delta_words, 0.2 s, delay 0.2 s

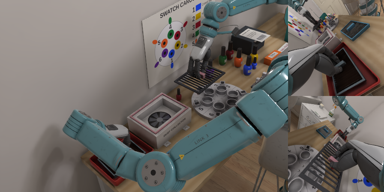R 141 673 929, 0 100 0, -71 0 -70, 10, tips 16 34 124, 21 59 125, 5 60 125. L -147 773 666, 0 100 0, -71 0 -70, 10, tips 15 -33 124, 21 -56 125, 4 -59 125. Camera 808, -6 63 77, 100 9 0

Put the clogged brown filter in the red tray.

R left 1 close 10t501508498i499494498m500498499 L up 20 tipaway 0 open 32t500515500i500480500m500487500
